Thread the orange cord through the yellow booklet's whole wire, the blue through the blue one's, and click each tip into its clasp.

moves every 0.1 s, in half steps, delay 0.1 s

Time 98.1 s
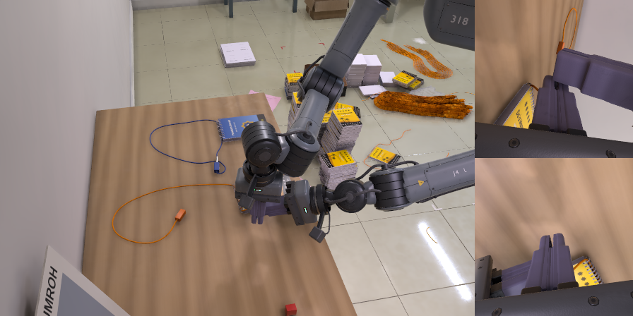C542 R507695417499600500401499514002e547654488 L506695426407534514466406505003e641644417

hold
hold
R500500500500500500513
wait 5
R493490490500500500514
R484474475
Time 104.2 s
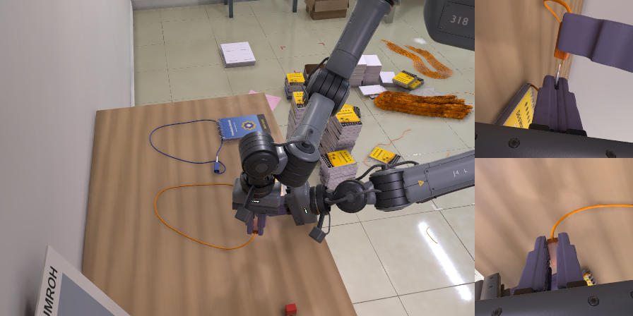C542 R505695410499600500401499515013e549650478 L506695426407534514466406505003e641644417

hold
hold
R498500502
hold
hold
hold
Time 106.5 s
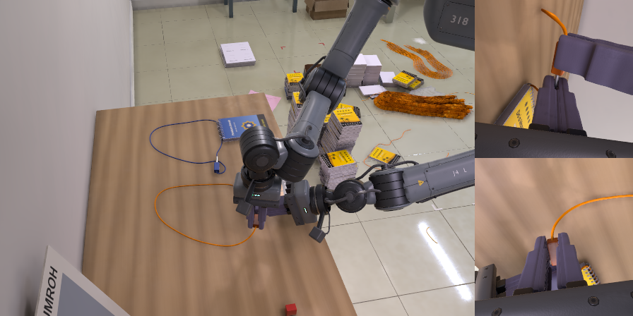C542 R506695414500600501401500515013e547652483 L505695426407534514466406505003e641644418

L502500508
L502500508500500500500
hold
hold
R498500498 L502498504
R498500500 L500498500500502500517
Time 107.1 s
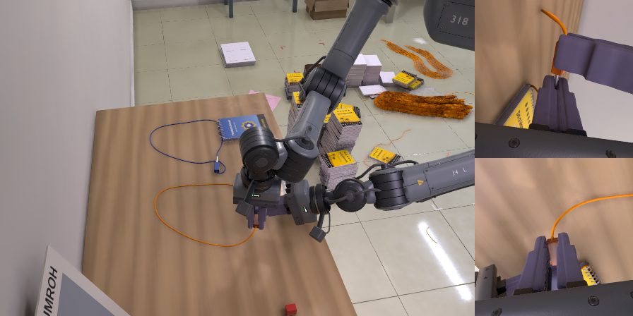C542 R506695414500600501401500515013e547652483 L506695426407534513466406505003e641644418

hold
R500500500
L502500500
hold
hold
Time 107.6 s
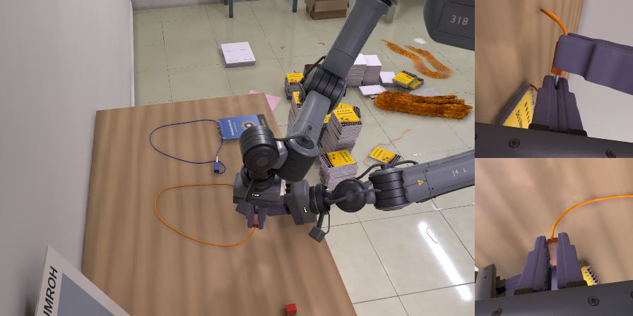C542 R506695414499600500401499515013e547652483 L506695426407534514466406506020e641644417

L504498500
L522492497
L546484493
L568478490
R498502496 L577472487
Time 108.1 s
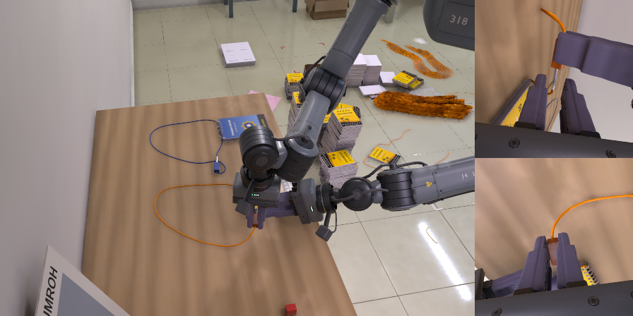C542 R506695414499600500401499515013e547652483 L513693425407534513466406506020e653648410

R485510487500498500500 L578470489
R472520474500496500500 L572472490
R464526462500494500500 L562476490
R459530458 L554478491
R464530464500496502500 L542484494
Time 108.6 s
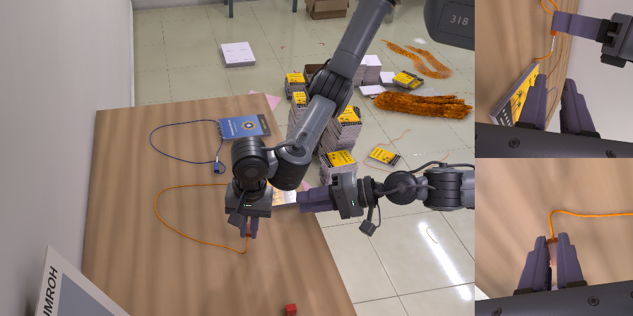C542 R499700408500600500401500512013e552646470 L532685422407534513466406506020e673650401

R472530472498496502500 L532488496
R483530483 L518494501
R494528492500498502515
R498518498
hold
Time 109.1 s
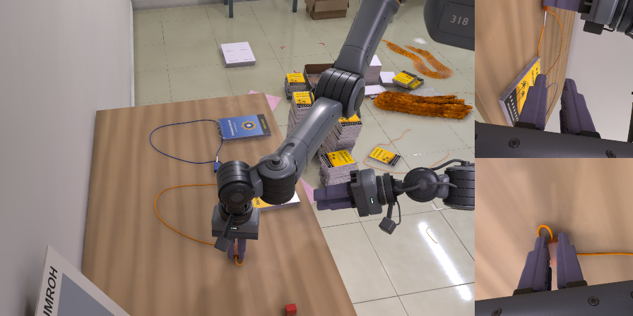C542 R494707402500600500400500509013e553640463 L538683421407534514466406506020e678650399

hold
hold
hold
hold
hold
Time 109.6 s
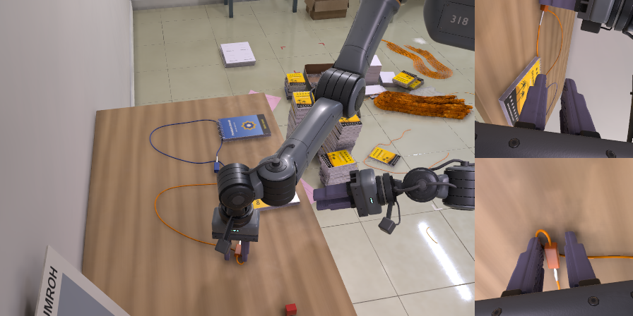C542 R494708402499600500400499509028e553641463 L538683421407534514466406506020e677650399

R500472500
R500444502500502500532
R504424504
R511418509500500500500
R517426509 L500500500
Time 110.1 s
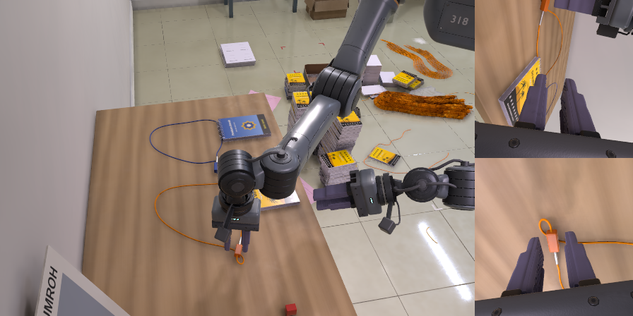C542 R496693403499600500401499510028e549642467 L538683421407534514466406506020e677650399

R519438511
R517450509e472504530
R510462507e487510525
R506480504e497508514
R502494502
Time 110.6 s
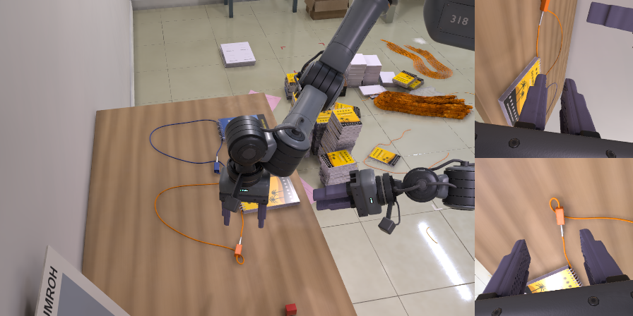C542 R499681405499600500400499510060e543644474 L538683421407534514466406506020e677650399

hold
hold
hold
hold
hold
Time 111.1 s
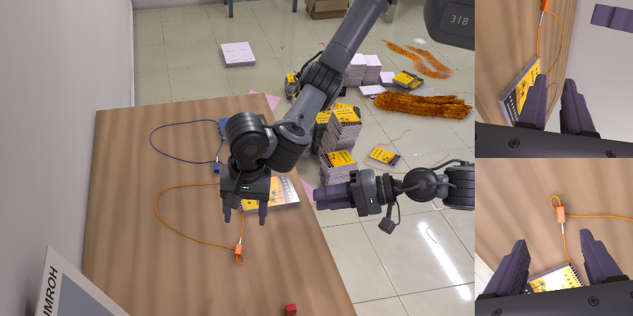C542 R499681405499600500400499510060e543644474 L538683421407534514466406506020e677650399

hold
hold
hold
hold
hold
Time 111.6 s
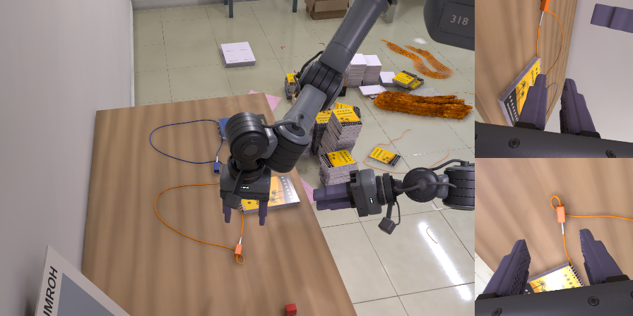C542 R499681405499600500400499510060e543644474 L538683421407534514466406506020e677650399

done
